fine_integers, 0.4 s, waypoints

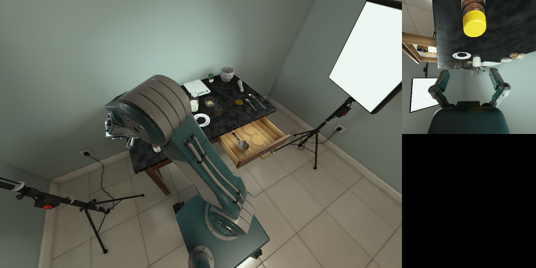R 495 132 293, 29 -59 -75, 90 43 0, 70. Base. Camera 7 121 836, 53 -28 -80, -47 -88 0
49469,13242,29333,13232,21036,-4942,6983,0,0,0

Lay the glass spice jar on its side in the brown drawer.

48413,22409,27357,14502,19183,-6443,6985,-2,-8,1
